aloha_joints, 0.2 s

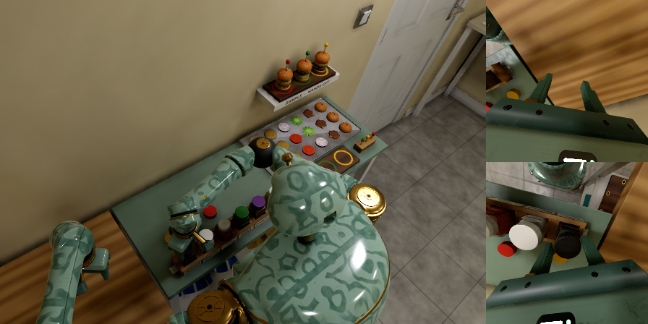R joints 98 -13 -96 88 -121 101 43, 340 144 99, 0 0 -100, -44 90 0, 54. L joints 77 80 -62 117 132 -122 -139, 396 399 156, 0 0 -100, 60 80 0, 56. Torso joints 320. Base. Camera -86 384 1144, 44 -44 -78, -62 -78 9
[1.342, 1.391, -1.083, 2.039, 2.305, -2.124, -2.419, 0.51, 1.708, -0.228, -1.674, 1.535, -2.113, 1.768, 0.757, 0.49, 0.320, 0.000, 0.000, 0.000]

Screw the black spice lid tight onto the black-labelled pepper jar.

[1.342, 1.391, -1.083, 2.038, 2.305, -2.123, -2.419, 0.51, 1.755, -0.234, -1.714, 1.533, -2.036, 1.702, 0.301, 0.49, 0.320, 0.000, 0.000, 0.000]
